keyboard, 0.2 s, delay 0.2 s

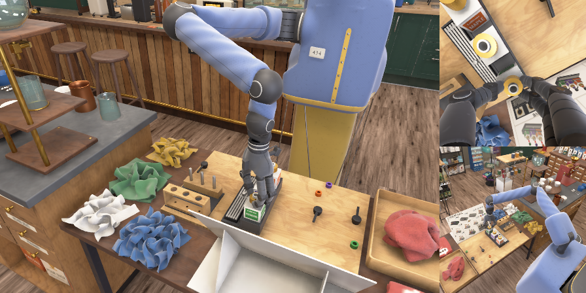R 104 666 708, 0 100 -3, 49 -3 -87, 26, tips 0 -27 176, 15 23 178, -15 21 178. Base. Camera 803, -1 56 83, 100 1 0

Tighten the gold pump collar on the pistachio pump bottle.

> d1 f1 e10 x16 middle 0 -2 0
